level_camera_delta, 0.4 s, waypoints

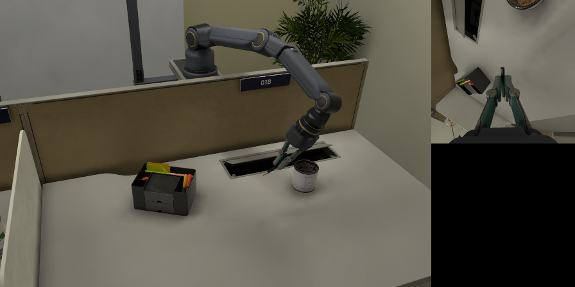R 194 649 947, -43 89 12, 66 40 -63, 6. Camera 812, 1 53 85, 100 -1 0

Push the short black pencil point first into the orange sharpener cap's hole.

R437466510530466522498
